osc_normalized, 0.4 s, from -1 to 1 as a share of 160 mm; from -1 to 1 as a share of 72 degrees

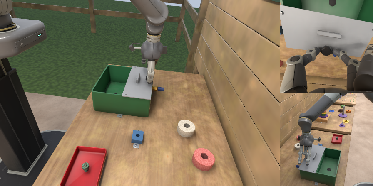R 675 105 151, 0 0 -100, -11 99 0, 42, tips 0 -34 176, 30 124 157, 0 31 178, -30 122 160. Base. Camera 693 -637 565, -6 82 -58, 99 12 6

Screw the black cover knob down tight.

[0.000, 0.001, -0.014, -0.001, -0.001, 0.465, 0.59, 0.000, 0.027, 0.000, 0.000, -0.001, -0.002, 0.000, -0.032, -0.001, 0.000, 0.000, 0.000, 0.000, 0.000, 0.000]
